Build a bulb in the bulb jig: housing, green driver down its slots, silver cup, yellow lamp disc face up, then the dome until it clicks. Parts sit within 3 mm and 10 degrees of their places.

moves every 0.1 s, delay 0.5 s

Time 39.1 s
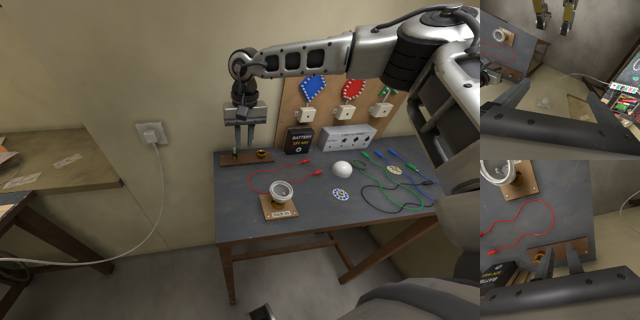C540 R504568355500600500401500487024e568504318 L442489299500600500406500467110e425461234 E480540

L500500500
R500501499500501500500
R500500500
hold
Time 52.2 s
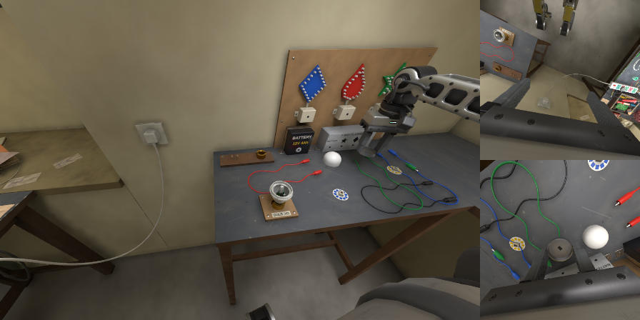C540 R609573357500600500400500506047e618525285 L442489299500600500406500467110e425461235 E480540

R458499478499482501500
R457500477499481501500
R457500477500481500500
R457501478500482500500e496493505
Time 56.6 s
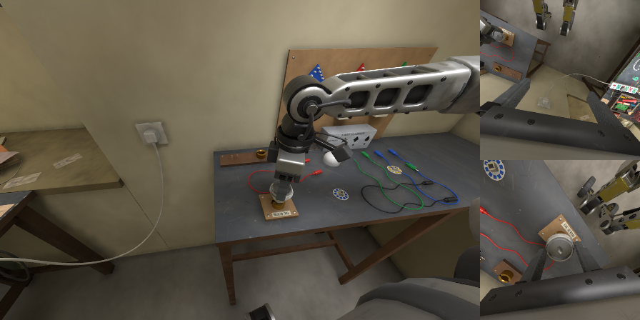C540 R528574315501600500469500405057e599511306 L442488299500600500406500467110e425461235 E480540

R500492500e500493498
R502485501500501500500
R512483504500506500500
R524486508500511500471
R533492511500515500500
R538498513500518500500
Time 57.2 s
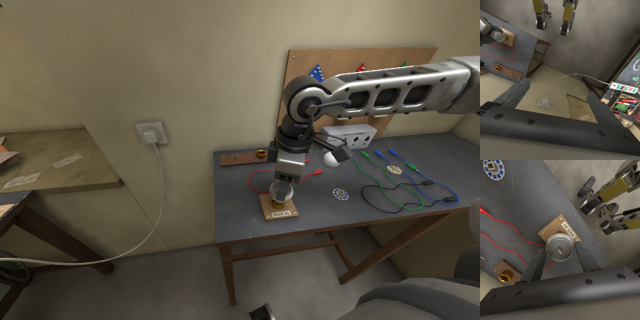C540 R528574315500600500469500405057e599511306 L442488299500600500406500467110e425461235 E480540

R540501514500519500500
R540500514500519500500
R540500513500519499500
R540500513500520499500
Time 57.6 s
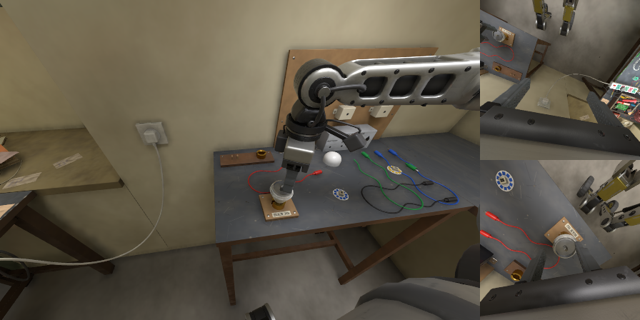C540 R535567318500600500459500409039e607513299 L442489299500600500406500467110e425461235 E480540

R540500514500520500500
R540500514500519500500
R540500514500519499500
R540500514500519499500
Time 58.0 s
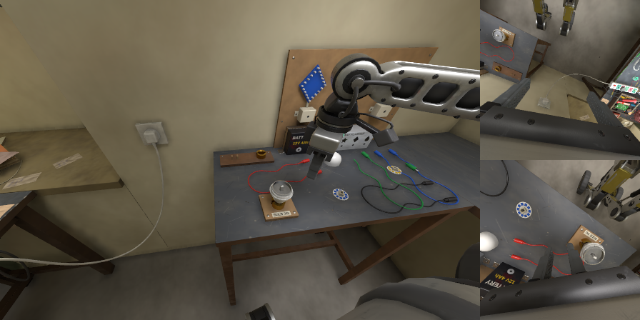C540 R553567324500600500434500425028e617521288 L442489299500600500406500467110e425461235 E480540

R540500514500519499500
R540500513501519500500
R539500513501519500500
R539500514500519499500
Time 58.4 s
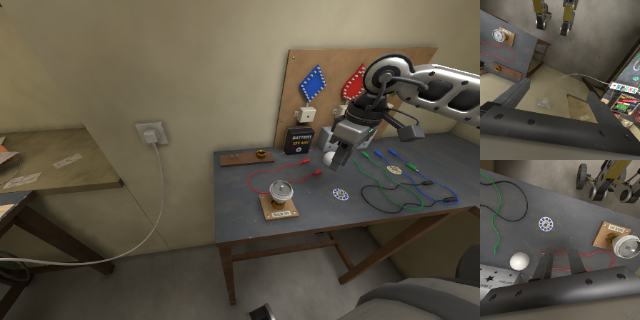C540 R568567328499600500417499444028e621526281 L442489299500600500406500467110e425461235 E480540

R540500514500519499500e500504498
R540500514500519500500e499503499
R540500513500519500500e499500501
R540500514500519499500e499497502
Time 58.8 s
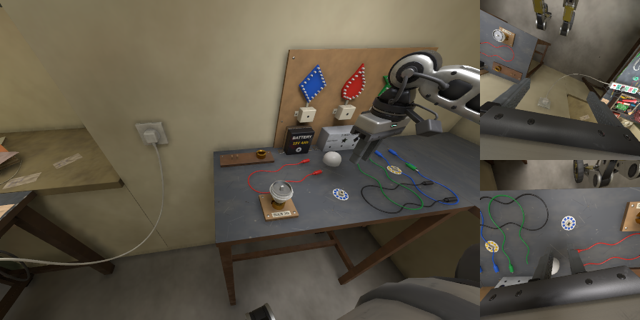C540 R588567335499600500403499474028e623531274 L442489299500600500406500467110e425461235 E480540

R539500514500519499500e498496505
R539500514501519499500
R539501514501519500500
R539502514500519500500
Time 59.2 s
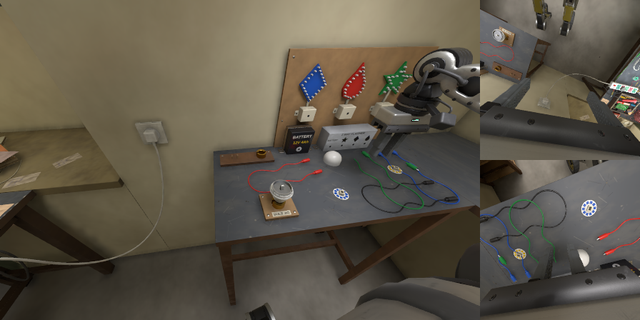C540 R604567340499600500400499499028e623531274 L442488299500600500406500467110e425461235 E480540

R534508512500518499500
R528517510500515499500
R519530507500509499500
R511539505
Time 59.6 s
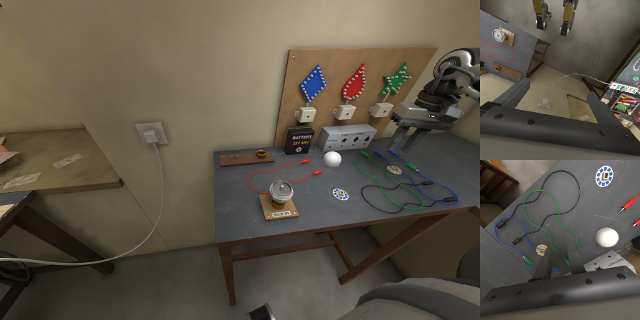C540 R621567346500600500404500528028e623530276 L442489299500600500406500467110e425461234 E480540

R505535502
R501523500501500500500
R499510500
R500503500
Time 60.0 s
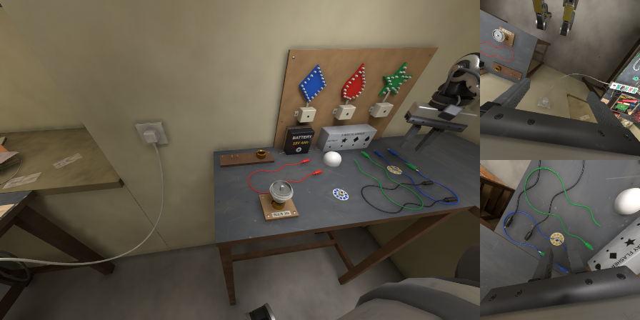C540 R637573351499600499416500554028e620527282 L442489299500600500406500467110e425461235 E480540

hold
hold
hold
hold
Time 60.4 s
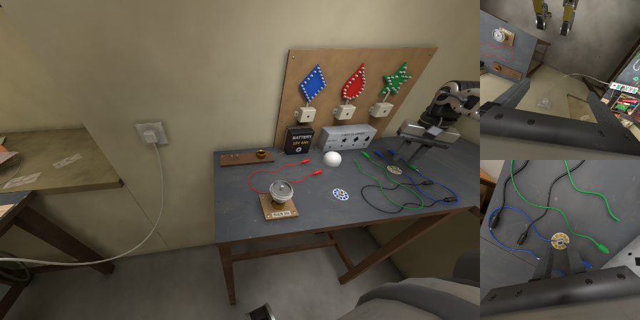C540 R639585352500600500416500555028e620528282 L442489299500600500406500467110e425461234 E480540

hold
R500507500500500500495
R499514500500501500500
R499516500
R500514500
R500509500
hold
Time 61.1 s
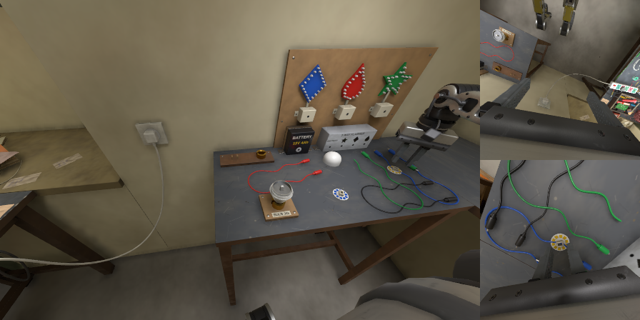C540 R639586352500600500416500555028e620528282 L442489299500600500406500467110e425461235 E480540

hold
R500499500500500500494
hold
R500500500500500500494
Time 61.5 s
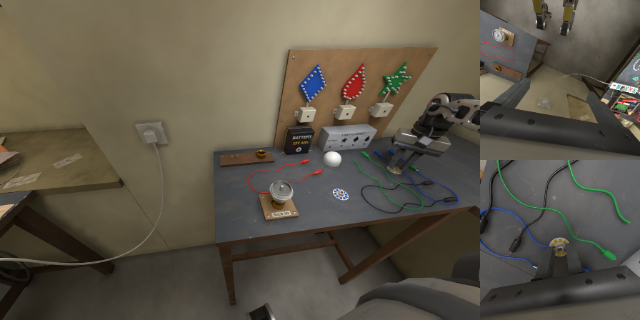C540 R639593352500600500417500556023e620528283 L442489299500600500406500467110e425461235 E480540

hold
R500500500500500500495
hold
hold
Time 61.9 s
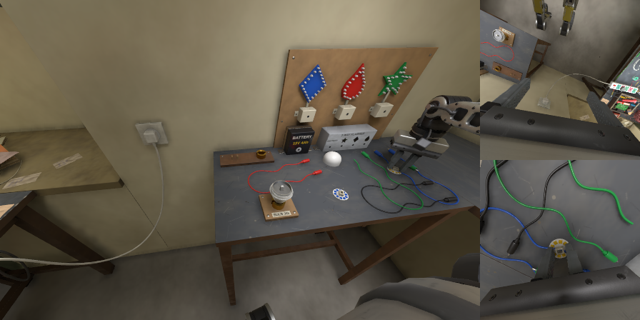C540 R639593352500600500417500556017e620528283 L442489299500600500406500467110e425461235 E480540

hold
R500493500
R500484500
R500473500500498500500
R499465499500495500500
R495457498500492500500
R488455496500491500500
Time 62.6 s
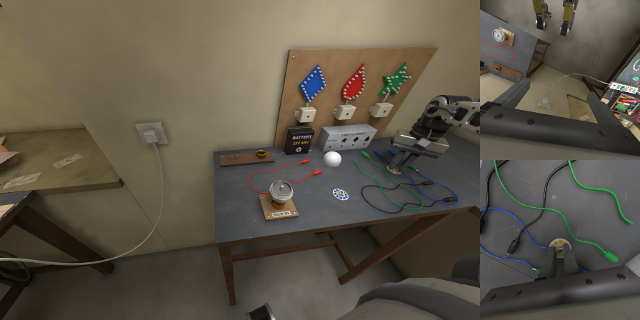C540 R639593352500600500417500556014e620528283 L442489299500600500406500467110e425461235 E480540

R473464491499491500500
R460477486499491500500
R454489484499491500500
R451497483500492501500
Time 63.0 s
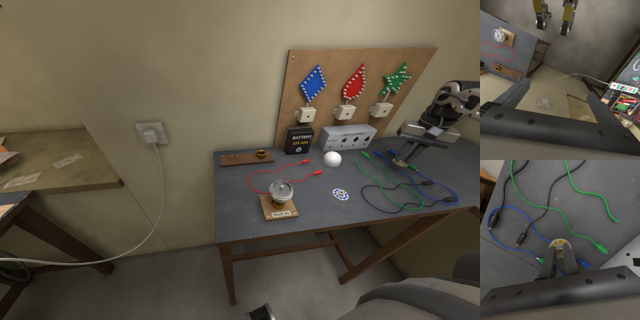C540 R639580351500600500414500551014e620527281 L442489299500600500406500467110e425461235 E480540

R449501483500492501500
R449502483499492501500e501507495 Le499500500
R449502483499492501500
R449501483499492501500
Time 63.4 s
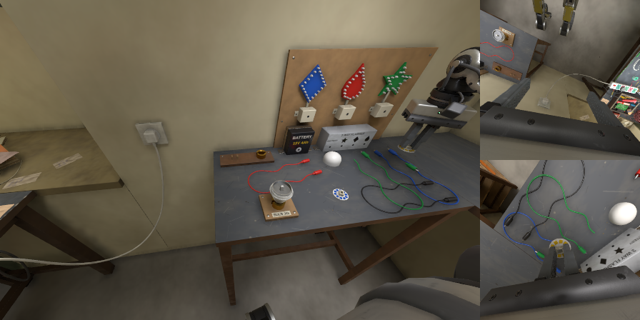C540 R626566347501600500408500539014e622529277 L442489299500600500406500467110e425461235 E480540

R448502482499492501500
R448501483499492501500
R448501483499492501500
R448501482499492501500
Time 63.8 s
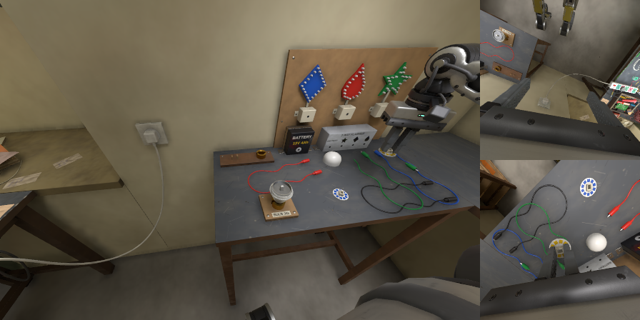C540 R604566340501600500404501527014e623531274 L442489299500600500406500467110e425461235 E480540

R449501482500493501500
R449501483500493501500
R449501483499492501500e485481525
R449501482499492501500e481476527
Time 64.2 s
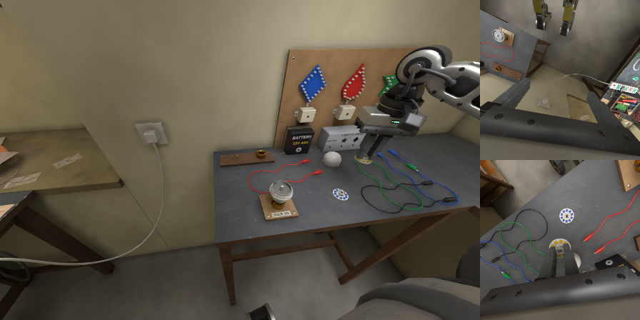C540 R582565333501600500401501516014e622529277 L442489299500600500406500467110e425461235 E480540

R449501482499492501500
R450501483499492501500
R453501484499493501500
R458502485500494501500
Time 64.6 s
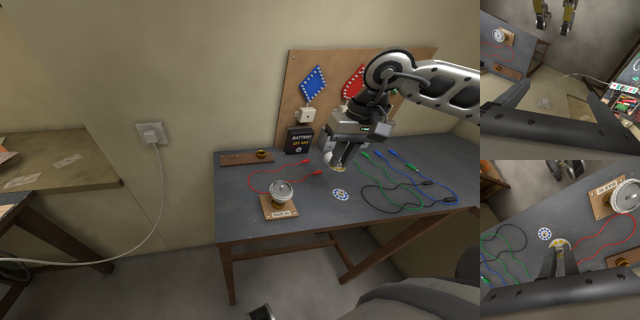C540 R560566326501600501400501504014e617522287 L442489299500600500406500467110e425461235 E480540

R472506490500496501500e478488516
R486509495
R495507498
hold
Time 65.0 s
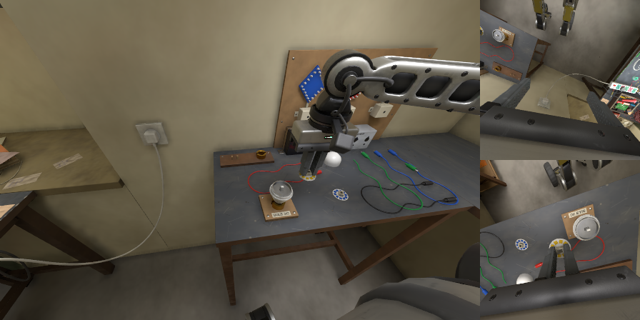C540 R539566319501600500400501492014e606512300 L442489299500600500406500467110e424461235 E480540

R500500500500499500500
hold
hold
hold
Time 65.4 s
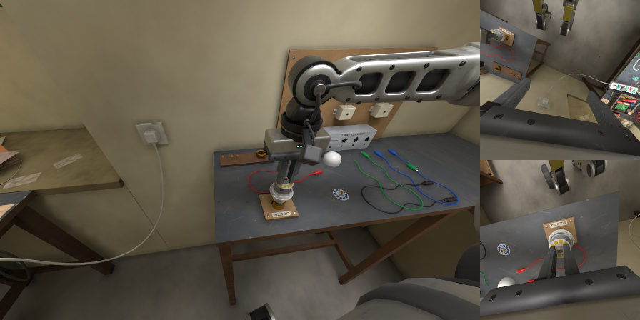C540 R528568315500600500401500487014e600509305 L442489299500600500406500467110e425461235 E480540

hold
R500501500
R500503500
R500505500500501500500
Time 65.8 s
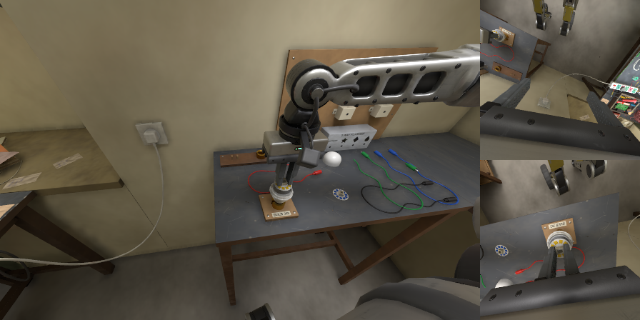C540 R528569315500600500401500487014e600509305 L442489299500600500406500467110e425461235 E480540

R500506500
R500505500
R500505500
R500505500
R500505500
R500505500
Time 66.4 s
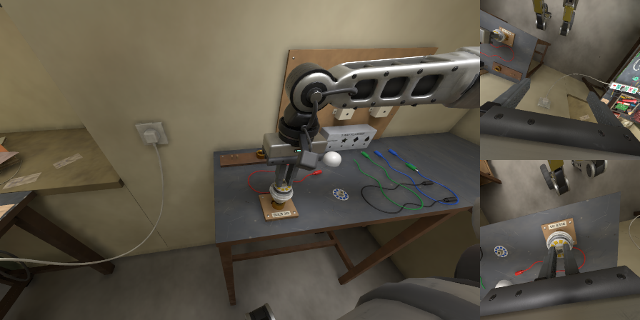C540 R528570315500600500401500487014e600510305 L442489299500600500406500467110e425461235 E480540

R500506500
R500504500
hold
hold
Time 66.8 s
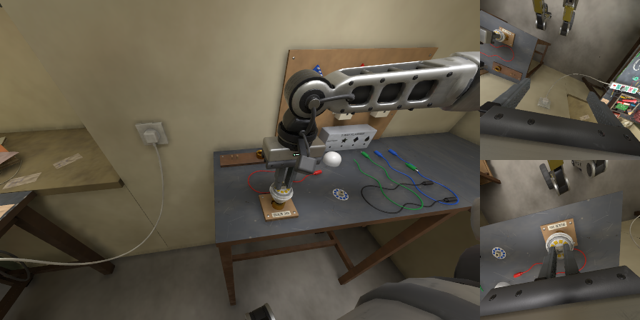C540 R528573315500600500401500487014e599511305 L442489299500600500406500467110e425461235 E480540

R500500500500500500510
R500500500500500500503
hold
hold
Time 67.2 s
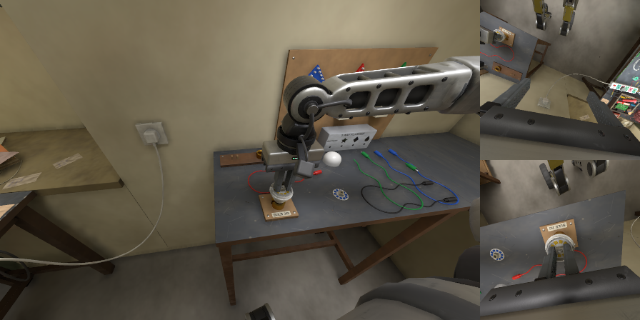C540 R528574315500600500401500488014e599511306 L442489299500600500406500467110e425461235 E480540

hold
hold
R500493500
R502486502
R513484508
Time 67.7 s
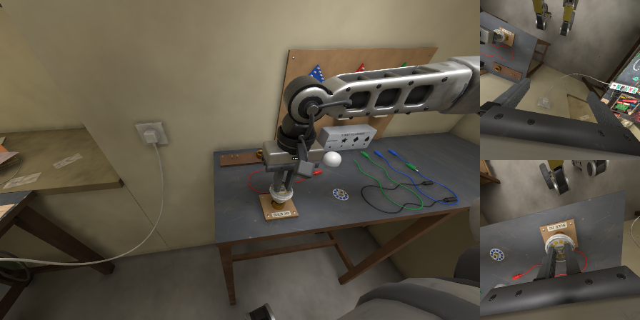C540 R528574315500600500401500488017e599511306 L442489299500600500406500467110e425461235 E480540

R527487515500499500540
R538492521500499500540
R544497525500500499539
R546500527500500499500
R546501527
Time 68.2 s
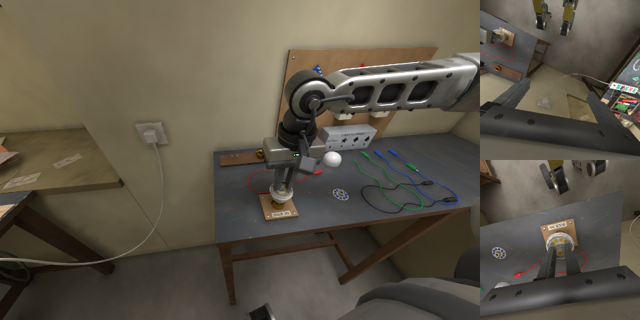C540 R529570316500600500401500487017e602511304 L442489299500600500406500467110e425461235 E480540

R547501527
R546500527
R546500527
R546501527
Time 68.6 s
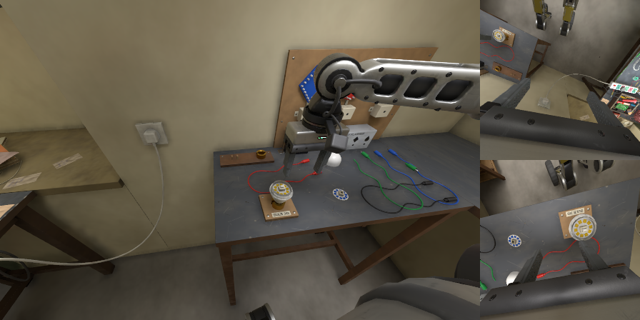C540 R546567325500600500401500487074e612518293 L442489299500600500406500467110e424461235 E480540

R546503526500499500500
R544507525
R534519520
R523530514
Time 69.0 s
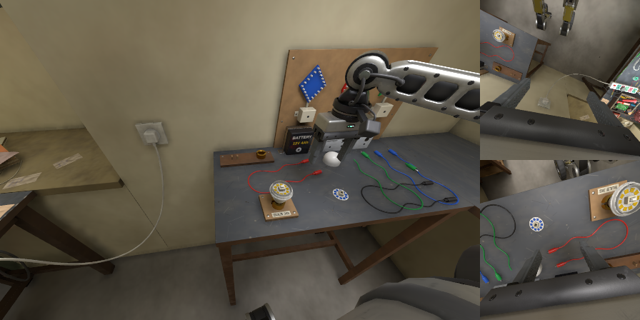C540 R564567335500600500401500487074e617523287 L442489299500600500406500467110e424461235 E480540

R511529508
R503521503
R500510500
R500503500
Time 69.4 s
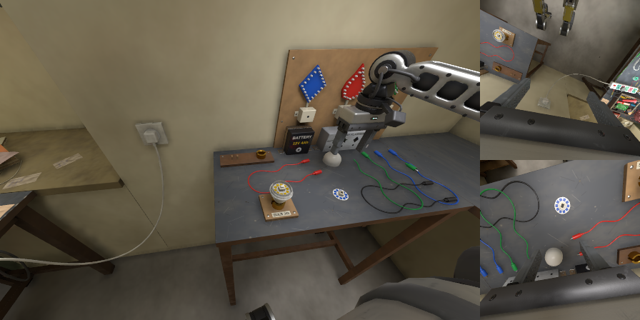C540 R584569346499600499401499486074e619525284 L442489299500600500406500467110e424461235 E480540

hold
R499500500
hold
hold
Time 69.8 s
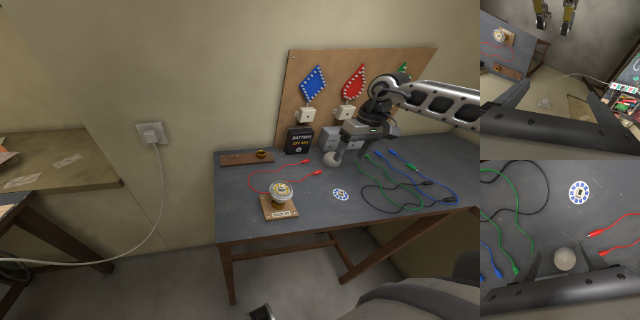C540 R590581350500600499401500486074e619527284 L442489299500600500406500467110e425461235 E480540

hold
R498502508
R497504518
R495507528
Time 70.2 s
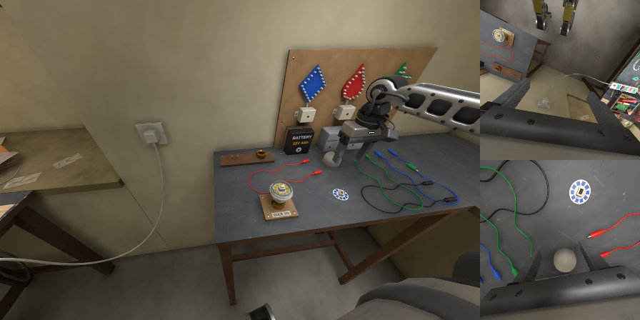C540 R590581350500600500401500486074e619527284 L442489299500600500406500467110e425461235 E480540

R494509533
R495515524
R498520512501500500496
R500521504
R500518501
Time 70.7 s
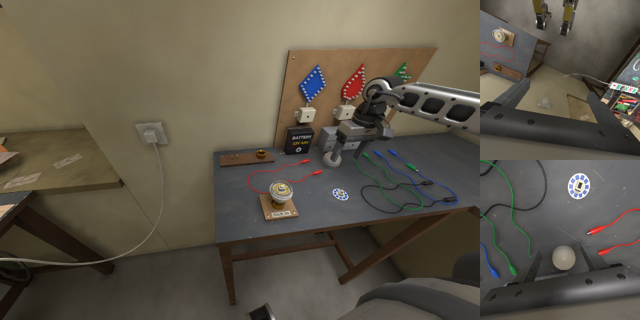C540 R590582354500600500401500486074e617526287 L442489299500600500406500467110e425461235 E480540

R500510500
R500503499
hold
R500500500500500500497
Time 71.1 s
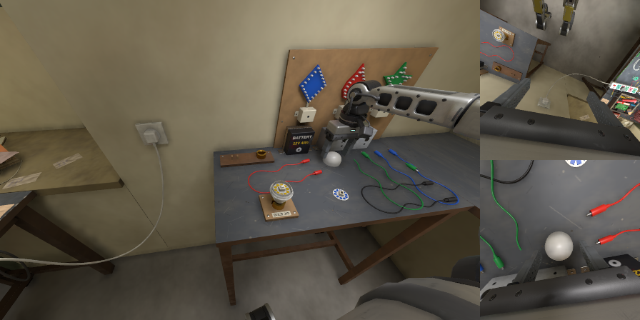C540 R588589364500600500401500486070e611525296 L442489299500600500406500467110e425461235 E480540

R500500501500500500497
R500500500500500500496
hold
R500500500500500500496
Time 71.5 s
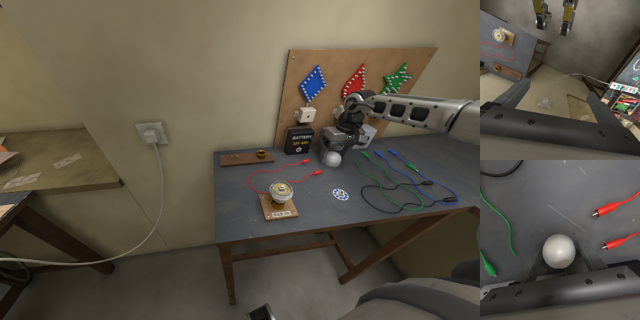C540 R588593364500600500401500486070e611526297 L442489299500600500406500467110e425461235 E480540

hold
R500500500500500500496
hold
R500500500500500500496
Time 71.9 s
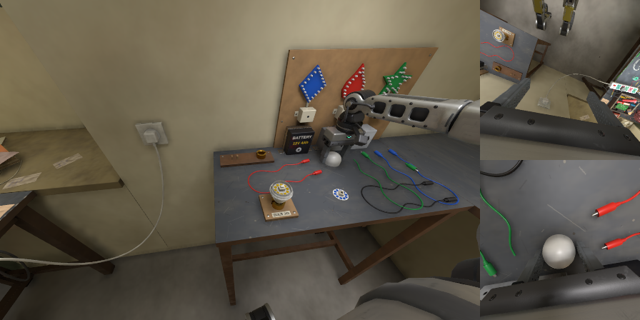C540 R588593364500600500401500486063e611526297 L442489299500600500406500467110e425461235 E480540

hold
R500500500500500500496
R500500500500500500505
hold
